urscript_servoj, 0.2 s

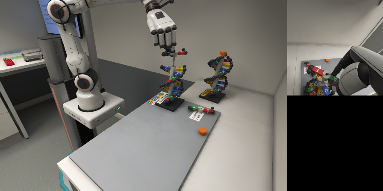R joints -39 -14 99 -60 91 58, 487 208 1211, 13 19 -97, 78 -62 -2, 4, tips 22 48 176, 23 81 178, 9 64 89, -15 61 80, -31 59 72. Torso joints 446. Base. Camera 819 -453 1373, -52 70 -48, 80 59 -1
servoj([-0.6802, -0.2481, 1.7324, -1.0500, 1.5890, 1.0065])
rq_move(248)
set_thumb([0.022, 0.048, 0.176])
set_index([0.023, 0.081, 0.178])
set_middle([0.009, 0.064, 0.089])
set_ring([-0.015, 0.061, 0.080])
set_little([-0.031, 0.059, 0.072])
set_torso([0.446])
set_base([0.000, 0.000, 0.0000])

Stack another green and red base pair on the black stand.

servoj([-0.6822, -0.2485, 1.7337, -1.0521, 1.5903, 1.0079])
rq_move(255)
set_thumb([0.024, 0.064, 0.171])
set_index([0.025, 0.065, 0.172])
set_ring([-0.015, 0.061, 0.079])
set_little([-0.030, 0.059, 0.072])
